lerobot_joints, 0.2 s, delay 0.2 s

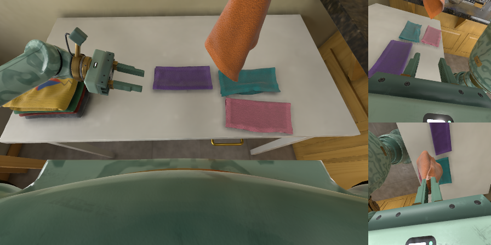R joints 149 20 -106 80 -90 127 -77, 449 -100 1253, 0 -1 -100, 100 0 0, 8. L joints 47 65 -52 118 145 -55 -58, 404 133 962, -1 -94 -34, -100 0 1, 44. Torso joints 283. Base. Head 0 69. Camera 145 0 1292, 36 0 -93, 0 -100 0
{"right_j1.pos": 149.0, "right_j2.pos": 20.3, "right_j3.pos": -105.9, "right_j4.pos": 80.5, "right_j5.pos": -90.5, "right_j6.pos": 126.6, "right_j7.pos": -76.8, "right_grip.pos": 8, "left_j1.pos": 46.9, "left_j2.pos": 65.4, "left_j3.pos": -52.5, "left_j4.pos": 118.0, "left_j5.pos": 145.4, "left_j6.pos": -55.0, "left_j7.pos": -57.5, "left_grip.pos": 40, "t1.pos": 283.0, "forward.pos": 0.0, "left.pos": 0.0, "turn_left.pos": 0.0, "pan.pos": 0.1, "tilt.pos": 68.8}

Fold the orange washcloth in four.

{"right_j1.pos": 149.1, "right_j2.pos": 20.3, "right_j3.pos": -105.9, "right_j4.pos": 80.5, "right_j5.pos": -90.5, "right_j6.pos": 126.7, "right_j7.pos": -76.8, "right_grip.pos": 4, "left_j1.pos": 46.9, "left_j2.pos": 65.4, "left_j3.pos": -52.5, "left_j4.pos": 118.0, "left_j5.pos": 145.4, "left_j6.pos": -55.0, "left_j7.pos": -57.5, "left_grip.pos": 40, "t1.pos": 283.0, "forward.pos": 0.0, "left.pos": 0.0, "turn_left.pos": 0.0, "pan.pos": 0.1, "tilt.pos": 68.8}
